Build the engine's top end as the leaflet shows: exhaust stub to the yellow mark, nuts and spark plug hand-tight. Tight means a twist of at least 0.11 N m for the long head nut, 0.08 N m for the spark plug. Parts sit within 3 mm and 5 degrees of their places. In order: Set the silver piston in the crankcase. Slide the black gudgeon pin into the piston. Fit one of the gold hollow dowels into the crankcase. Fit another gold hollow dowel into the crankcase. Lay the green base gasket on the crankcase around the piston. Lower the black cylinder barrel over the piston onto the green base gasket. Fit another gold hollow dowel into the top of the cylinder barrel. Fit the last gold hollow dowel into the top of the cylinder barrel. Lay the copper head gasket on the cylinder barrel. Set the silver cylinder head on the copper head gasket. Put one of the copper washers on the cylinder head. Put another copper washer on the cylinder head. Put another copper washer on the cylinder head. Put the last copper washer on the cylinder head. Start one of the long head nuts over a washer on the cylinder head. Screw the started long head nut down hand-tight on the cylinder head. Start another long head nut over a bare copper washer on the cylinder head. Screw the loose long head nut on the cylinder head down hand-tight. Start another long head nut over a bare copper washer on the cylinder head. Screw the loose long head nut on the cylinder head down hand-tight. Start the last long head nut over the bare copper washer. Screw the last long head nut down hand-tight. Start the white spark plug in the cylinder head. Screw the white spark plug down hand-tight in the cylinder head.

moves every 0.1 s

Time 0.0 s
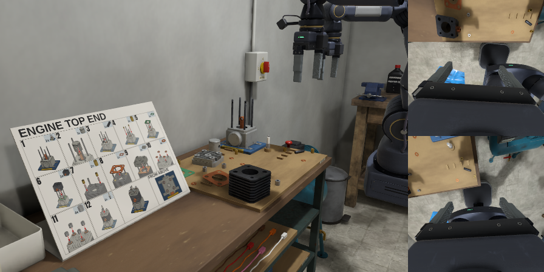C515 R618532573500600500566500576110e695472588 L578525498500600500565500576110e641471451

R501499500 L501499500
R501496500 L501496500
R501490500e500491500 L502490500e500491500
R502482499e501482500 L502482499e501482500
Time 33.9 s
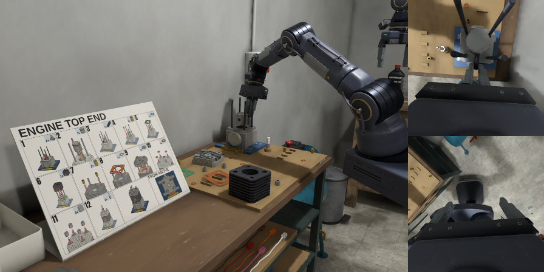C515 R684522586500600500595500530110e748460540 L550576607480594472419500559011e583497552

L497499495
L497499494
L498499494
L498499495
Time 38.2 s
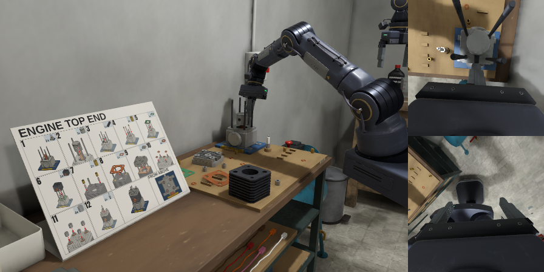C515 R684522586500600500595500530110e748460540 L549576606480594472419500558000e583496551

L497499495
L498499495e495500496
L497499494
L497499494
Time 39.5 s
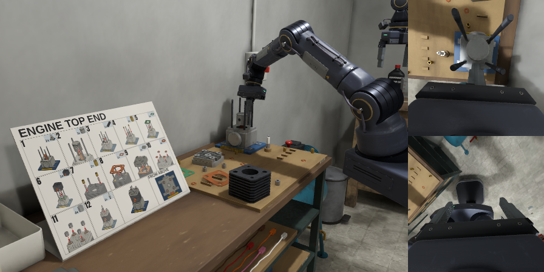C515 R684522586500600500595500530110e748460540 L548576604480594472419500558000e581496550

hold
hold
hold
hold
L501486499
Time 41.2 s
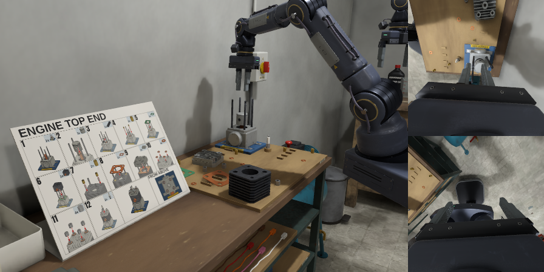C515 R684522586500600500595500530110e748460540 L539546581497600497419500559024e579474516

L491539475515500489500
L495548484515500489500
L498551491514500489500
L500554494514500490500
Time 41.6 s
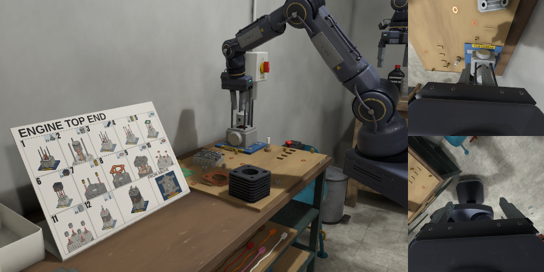C515 R684522586500600500595500530110e748460540 L536565574513597518419500558024e574476507

L500553495514500490500
L500550495513500490500e470529489
L500546495512500491500
L500535497508500495500
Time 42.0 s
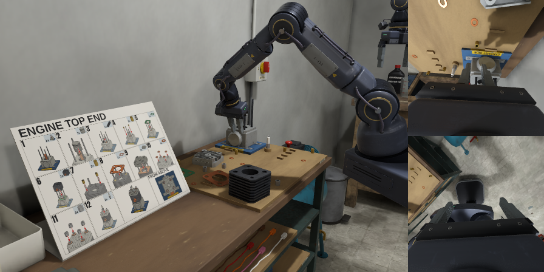C515 R684522586500600500595500530110e748460540 L536586572526590536419500559024e562487503

L501527498
L501514499
L501504499
L501499499
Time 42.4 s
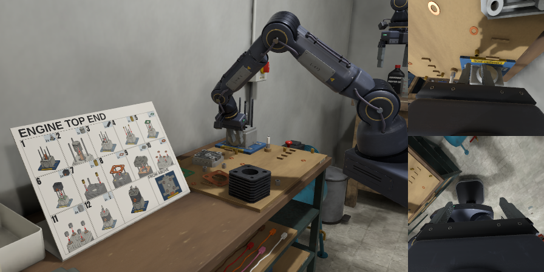C515 R684522586500600500595500530110e748460540 L536594572527588538419500558024e559492503

hold
L501500499
L500508499
L499518499
L499522499
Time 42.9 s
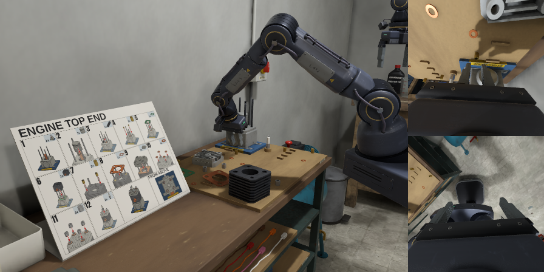C515 R684522586500600500595500530110e748460540 L535597572527588538419500559024e557494504

L500520499
L501511499
L502504499
hold
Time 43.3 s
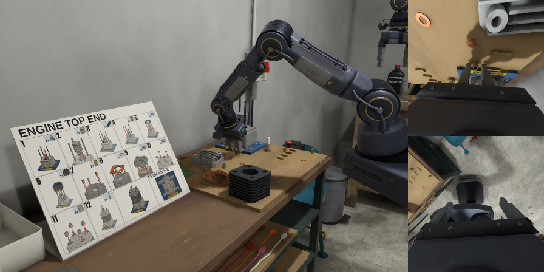C515 R684522586500600500595500530110e748460540 L535603572527588538419500558024e555498505

L502499500500500500476
hold
hold
hold
hold
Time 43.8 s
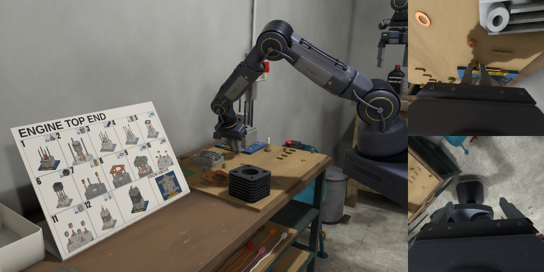C515 R684522586500600500595500530110e748460540 L535603572527588538419500558012e555498505

hold
hold
hold
L501485499
L501471500
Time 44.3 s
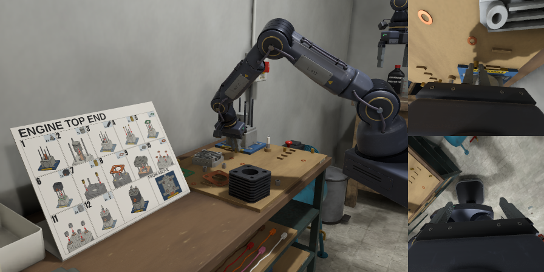C515 R684522586500600500595500530110e748460540 L535600572527588538419500558011e556497505

L501460502
L501455504500501500500
L500451507500505500500
L500447510499510501500e511487500
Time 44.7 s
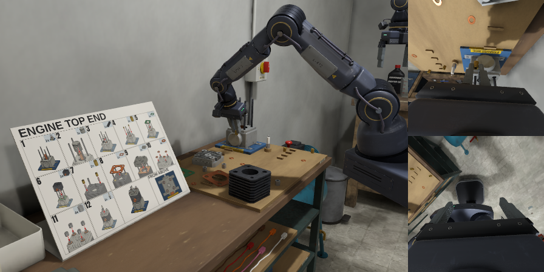C515 R684522586500600500595500530110e748460540 L535581574529588537422499562011e562487504

L500446513499513501500e507492504
L500446515499514500500
L500447518500515500500
L499450521500516500500
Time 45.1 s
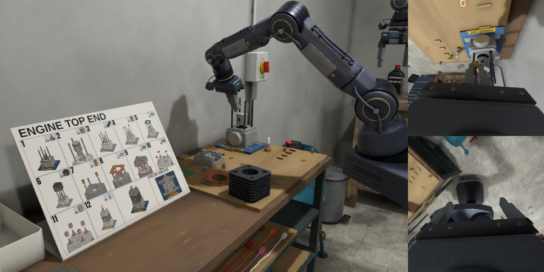C515 R684522586500600500595500530110e748460540 L534559581535589529436500577011e565485507

L499457528501515499500
L498469532500513499500
L498485530500510499500
L499500522500506500500
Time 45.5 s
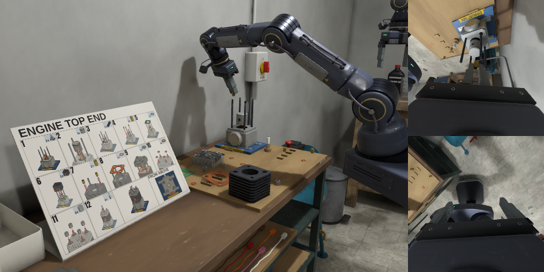C515 R684522587500600500595500530110e748460540 L533549593540589523450500587011e562493520

L500504511
hold
hold
hold
hold
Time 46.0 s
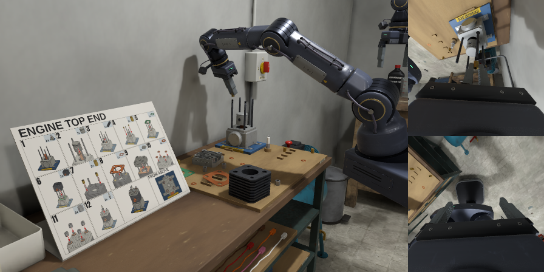C515 R684522586500600500595500530110e748460540 L533550595540589523451500587011e562495523

L500501499
L500503499
L500505499
L501505499
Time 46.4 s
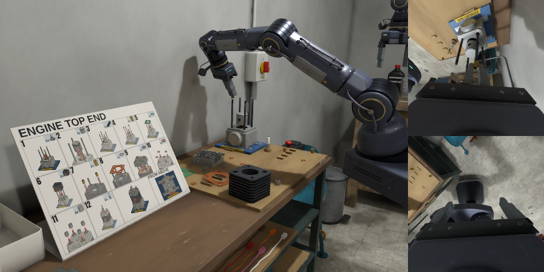C515 R684522586500600500595500530110e748460540 L532552595540589523451500587011e562496524

L501504499
L501504499
L501504499
L501504499
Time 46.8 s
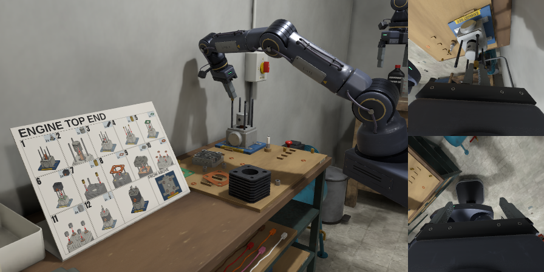C515 R684522586500600500595500530110e748460540 L532554595540589523451500587011e561496523

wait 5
L502499499
hold
hold
hold
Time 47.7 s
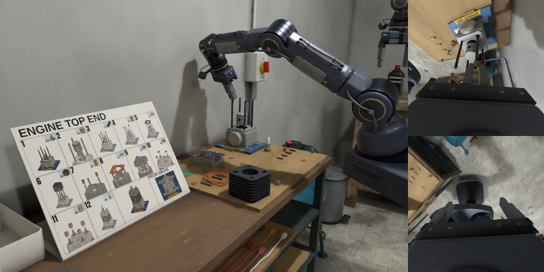C515 R684522586500600500595500530110e748460540 L533554595540589523451500587011e561496523

L501510499
L501523499
L501533499
L501535500
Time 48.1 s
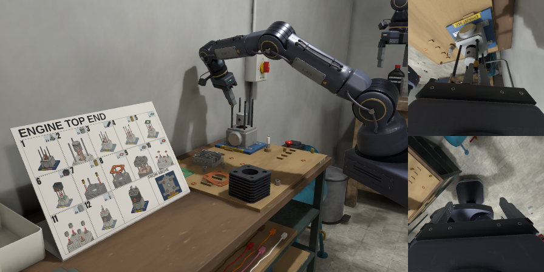C515 R684522586500600500595500530110e748460540 L532562595540589523451500587011e560498523

L502536499
L501536499
L501530499e492515500
L501524499e493514500
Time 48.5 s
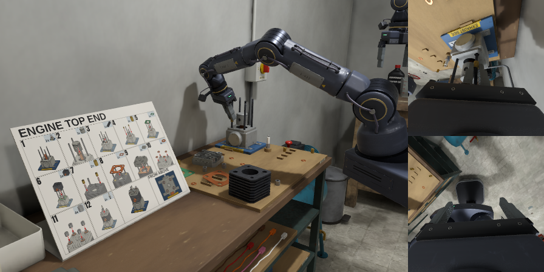C515 R684522586500600500595500530110e748460540 L532577595540589523451500587011e557504524

L501513499501500500500e496508500
hold
hold
hold
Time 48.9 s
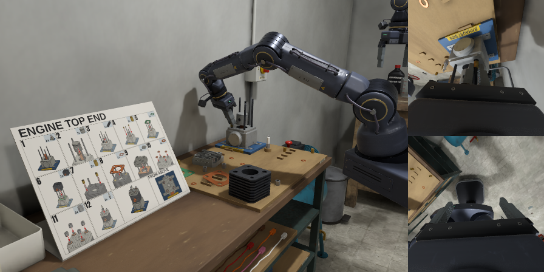C515 R684522586500600500595500530110e748461540 L532581595541588523451499587011e556505523

L502499499
L502500499
L502501500
L501503500
L501505499
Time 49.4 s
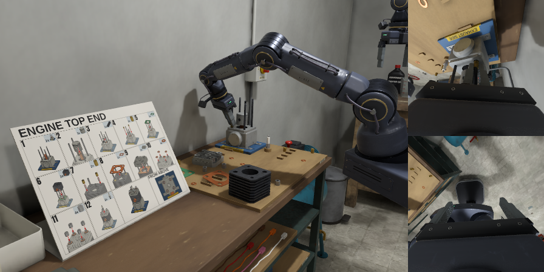C515 R684522586500600500595500530110e748461540 L532582595541588523451499587011e556506523

L501506499
L501505499
L501504499
L501503499
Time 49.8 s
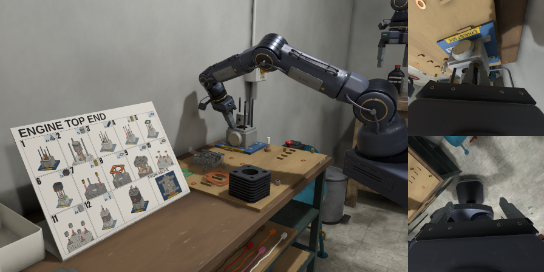C515 R684522586500600500595500530110e748460540 L533584595541588524451499587011e556507524

hold
hold
hold
L502501499499500500510
L502499499500500500508
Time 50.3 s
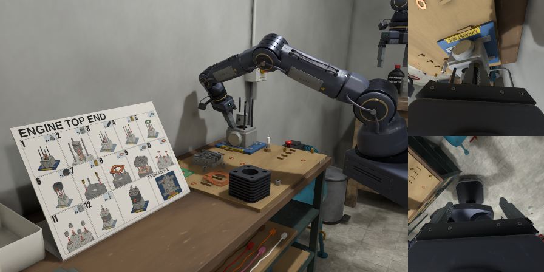C515 R684522586500600500595500530110e748460540 L533584595541588523451500587011e556507524

L501498499
hold
hold
hold
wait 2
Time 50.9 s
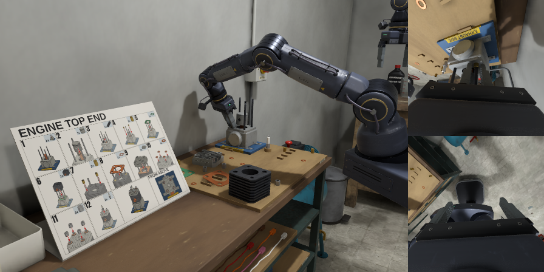C515 R684522586500600500595500530110e748461540 L532584595541588523451500587019e556507523

L502485500
L502470500
L501457500
L501454499
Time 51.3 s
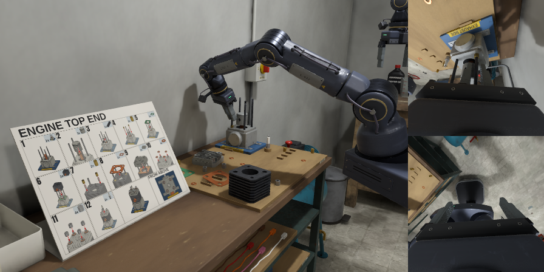C515 R684522586500600500595500530110e748461540 L533574595541588524451499587019e558502523

L501451498
L499452496500501501505
L495454492500505503500
L489459486501512506500
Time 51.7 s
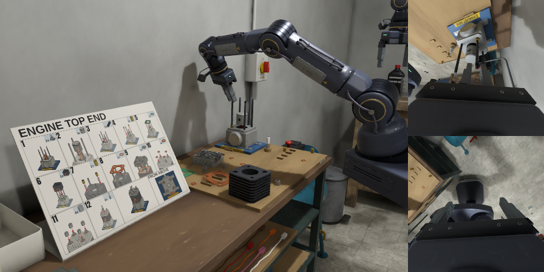C515 R684522586500600500595500530110e748461540 L531555593540589523453498588023e561496522

L480473477503524511500
L471486470505535516500
L467503465504541517500
L467514464502542516500
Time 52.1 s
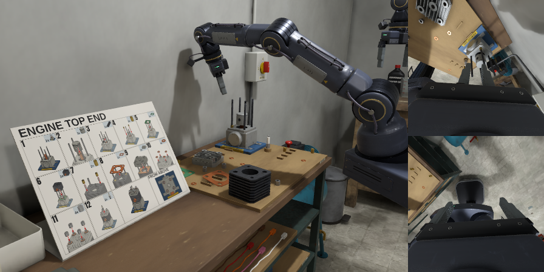C515 R684522586500600500595500530110e748461540 L521548582529595512497488599024e561496522

L470521467500543514500
L474524471499543513500e494503491
L475528473497544512500
L474530472496544510500
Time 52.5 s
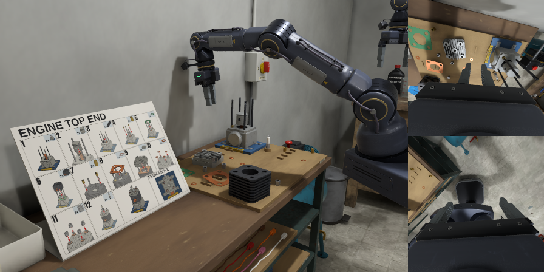C515 R684522586500600500595500530110e748460540 L509558570513599498556495582024e559497518

L475531472494543508500
L474532472492543507500
L475532472490543506500
L475531473489543504500
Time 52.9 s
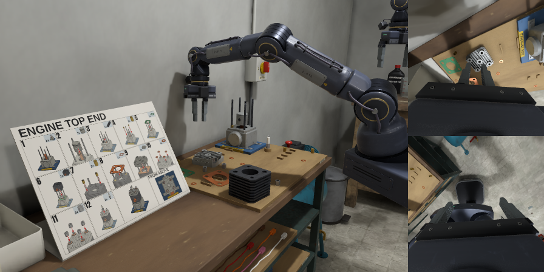C515 R684522586500600500595500530110e748460540 L498572558497599483594508534024e557500516

L475531473487543502500
L474531473485542501500e491516497
L474532472483542500500
L475529473483539499500
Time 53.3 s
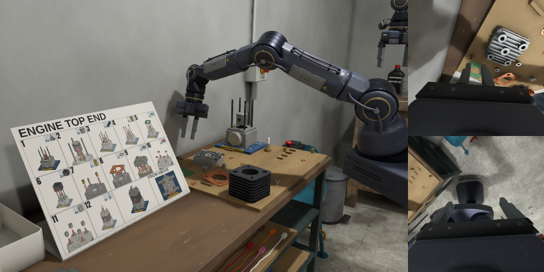C515 R684522586500600500595500530110e748460540 L487586547482593469596510473024e553506515

L481523478485531498500
L487515485489521498500
L494507492494511499500
L498502497
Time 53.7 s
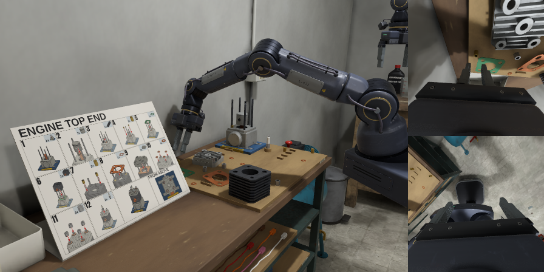C515 R684522586500600500595500530110e748460540 L480593540473588462582500442024e551511516

L501499499
hold
L501500500
L501508500
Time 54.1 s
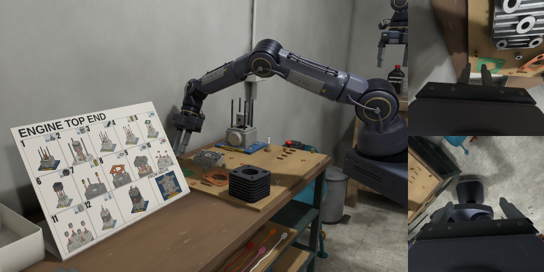C515 R684522586500600500595500530110e748460540 L480594540473588462581500442024e551511516

L500518500
L500522500
L501520500
L501511500
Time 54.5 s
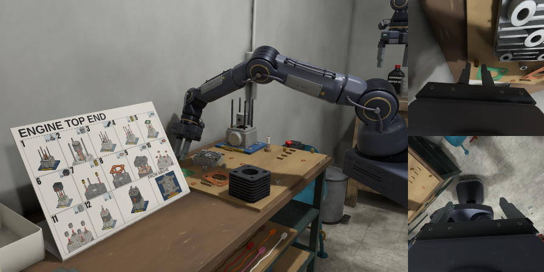C515 R684522586500600500595500530110e748460540 L480603540473588462582500442024e550516517

L501503499
hold
L501498499500501501476
hold
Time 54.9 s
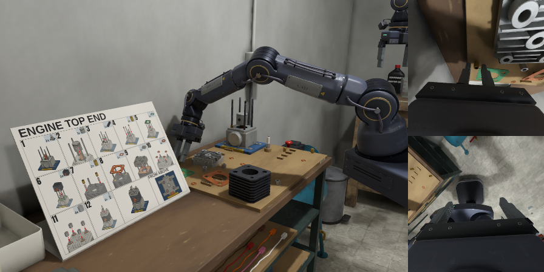C515 R684522586500600500595500530110e748460540 L480603540472588462581500441024e550516517

L501498500500500500500
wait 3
L501499499
hold
hold
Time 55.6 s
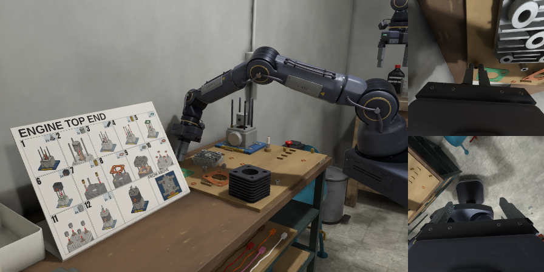C515 R684522586500600500595500530110e748460540 L480603540472588462581500442011e550516518

L503486500
L507473503500501500500
L518463512501505500500
L529463520501509499500e513466493
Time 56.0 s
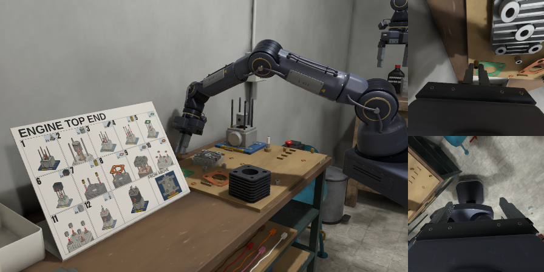C515 R684522586500600500595500530110e748460540 L483595542471588463580500440011e552509517

L536462526501512498500
L537464527501512498500
L537464528501512499500
L538464528501512499500
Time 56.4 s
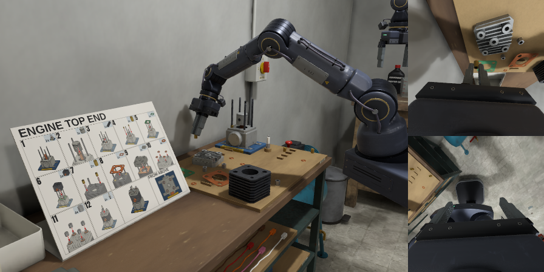C515 R684522586500600500595500530110e748460540 L497580554467589470568500427011e559495514

L538464527501512499500
L538464527501512499500
L537464527500511500500
L538463528500511500500
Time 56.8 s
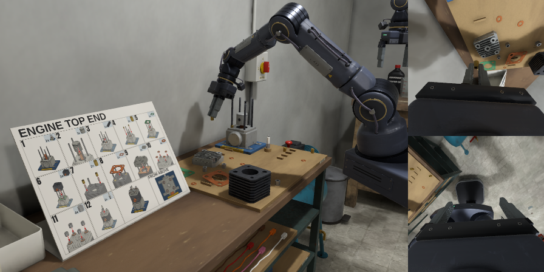C515 R684522586500600500595500530110e748460540 L512565566463590476555501416011e567485514

L538464528500512500500e513486501
L537465527500512500500
L538467528500512501500
L539470529500513501500
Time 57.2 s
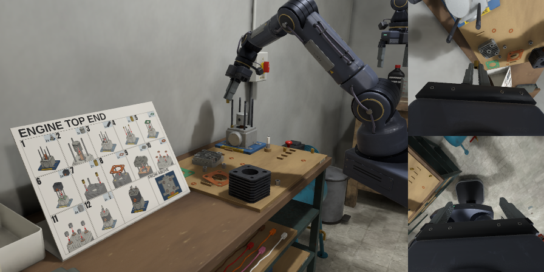C515 R684522586500600500595500530110e748460540 L527551577459590483540501408011e573479515

L542476531500513501500
L543483532499512501500
L545492533499511502500
L542501531499511502500
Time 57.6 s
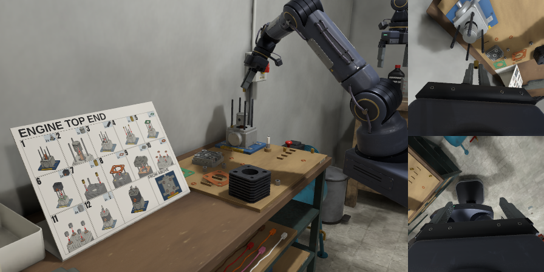C515 R684522586500600500595500530110e748460540 L544544591455589490523500403011e577477521

L530512521500508501500e501508517
L515518510
L505514502
hold
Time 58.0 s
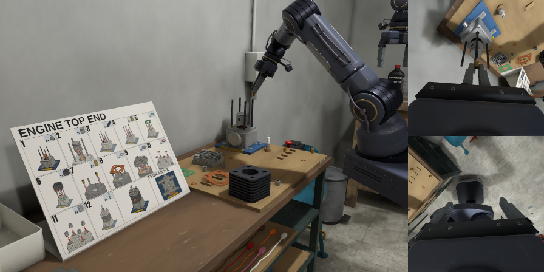C515 R684522586500600500595500530110e748461540 L552549598453588493516500401011e578480526

L500500499
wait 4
L500499499
hold
hold
hold
L501501499
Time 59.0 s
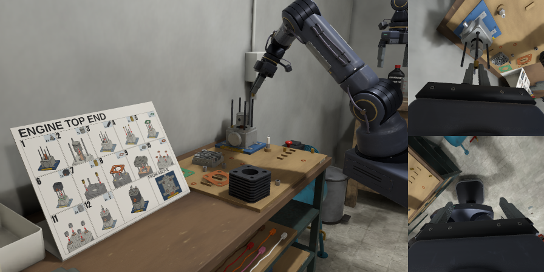C515 R684522586500600500595500530110e748460540 L552550598454588493516500401011e577480526

L500502499
L500504499
L500505499
L501505499
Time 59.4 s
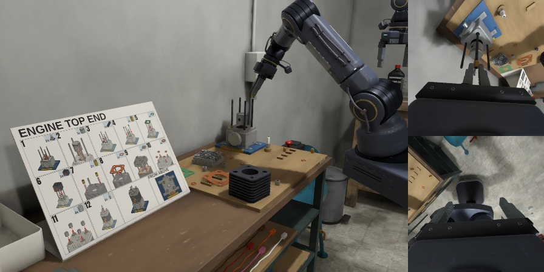C515 R684522586500600500595500530110e748460540 L552551598454588493516500401011e577480526

L501504499
L501504499
L501505499
L501504499
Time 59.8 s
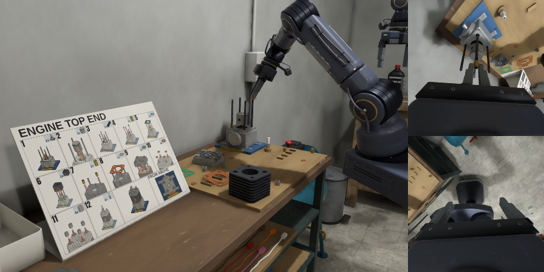C515 R684522586500600500595500530110e748460540 L552554598454588493516500401011e577481526

hold
hold
hold
L501511499
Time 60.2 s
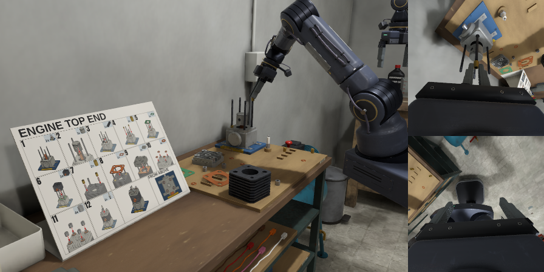C515 R684522586500600500595500530110e748460540 L552554598454588493516500401011e577481526

L501523499
L500533499
L500535499
L501537499
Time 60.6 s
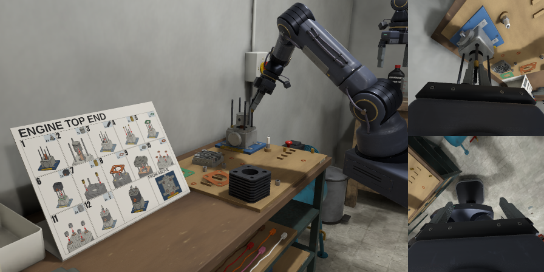C515 R684522586500600500595500530110e748460540 L552568598454588493516500401011e575484530

L501537499e491516512
L501531500
L501525499
L501513499
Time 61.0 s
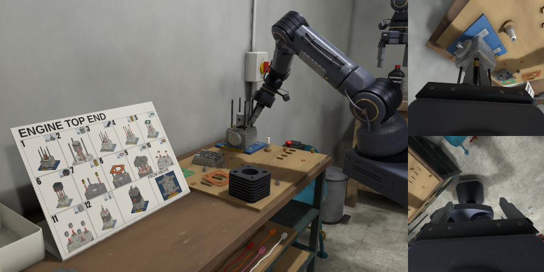C515 R684522586500600500595500530110e748460540 L552581598454588492516500401011e572490534

L501504499
hold
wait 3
L500500500
L500502500
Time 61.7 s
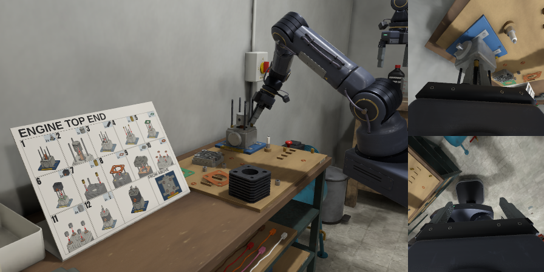C515 R684522586500600500595500530110e748460540 L552581598454588493516500401011e572490534

L500505499
L501506499
L501505499
L501504499
